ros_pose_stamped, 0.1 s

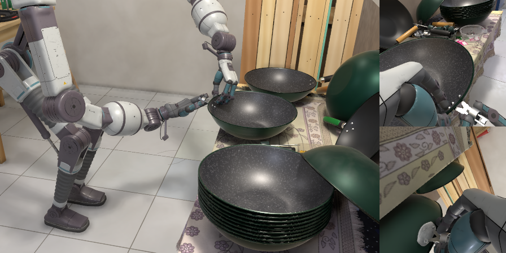R 623 94 639, 81 -29 52, 34 94 -1, 17, tips 21 39 152, 29 75 154, 6 78 154. L 681 121 647, -31 -20 -93, -77 63 12, 8, tips 22 -44 152, 30 -72 154, 6 -72 155. Base. Camera 923 -1478 1347, -20 87 -46, 97 23 2
right_pose: {position: {x: 0.6230, y: 0.0936, z: 0.6393}, orientation: {x: 0.080, y: 0.484, z: -0.154, w: 0.858}}
right_gripper: {position: 0.0167}
right_thumb: {thumb_x: 0.0214, thumb_y: 0.0394, thumb_z: 0.1524}
right_index: {index_x: 0.0295, index_y: 0.0752, index_z: 0.1540}
right_middle: {middle_x: 0.0063, middle_y: 0.0779, middle_z: 0.1545}
left_pose: {position: {x: 0.6809, y: 0.1213, z: 0.6473}, orientation: {x: 0.428, y: -0.884, z: 0.024, w: 0.187}}
left_gripper: {position: 0.0080}
left_thumb: {thumb_x: 0.0218, thumb_y: -0.0436, thumb_z: 0.1524}
left_index: {index_x: 0.0302, index_y: -0.0717, index_z: 0.1540}
left_middle: {middle_x: 0.0058, middle_y: -0.0723, middle_z: 0.1546}
base: {forward: 0.0000, left: 0.0000, turn_left: 0.000}

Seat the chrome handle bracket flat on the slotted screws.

right_pose: {position: {x: 0.6240, y: 0.0937, z: 0.6393}, orientation: {x: 0.079, y: 0.483, z: -0.154, w: 0.858}}
right_gripper: {position: 0.0022}
right_thumb: {thumb_x: 0.0220, thumb_y: 0.0542, thumb_z: 0.1479}
right_index: {index_x: 0.0296, index_y: 0.0681, index_z: 0.1516}
right_middle: {middle_x: 0.0065, middle_y: 0.0686, middle_z: 0.1505}
left_pose: {position: {x: 0.6804, y: 0.1218, z: 0.6467}, orientation: {x: 0.427, y: -0.884, z: 0.021, w: 0.189}}
left_gripper: {position: 0.0077}
left_thumb: {thumb_x: 0.0218, thumb_y: -0.0426, thumb_z: 0.1524}
base: {forward: -0.0001, left: 0.0000, turn_left: 0.000}
